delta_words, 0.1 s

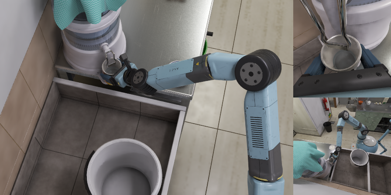R -120 1562 837, -61 57 54, 66 0 75, 82. Camera 1649, 1 91 41, 100 -2 0

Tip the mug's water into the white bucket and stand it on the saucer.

R up 1 tipaway 0 close 10
